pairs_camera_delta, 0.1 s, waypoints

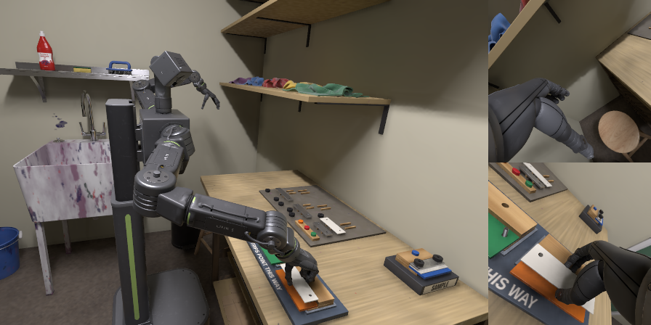R 146 314 696, -4 95 32, 95 -6 30, 35, tips 12 14 104, 20 62 105, 5 62 105, -8 36 47, -18 35 43. L -204 -332 1574, -6 95 31, -92 7 -39, 81, tips 13 10 103, 18 -89 104, 3 -90 105, -11 -90 102, -24 -88 86. Base. Camera 559, 6 -95 -31

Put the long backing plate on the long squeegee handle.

R: rotation rx=+0.3 ry=-0.4 rz=-0.3 grip=-14 thumb thumb_x=-1 thumb_y=+0 thumb_z=+0 index index_x=+0 index_y=-1 index_z=+0 middle middle_x=+0 middle_y=-1 middle_z=+0 ring ring_x=+0 ring_y=+0 ring_z=+0 little little_x=+1 little_y=-1 little_z=+1 | L: position x=+0 y=+0 z=+1 rotation rx=+0.0 ry=+0.0 rz=-0.1 | base forward=+0 left=+0 turn_left=+0.0
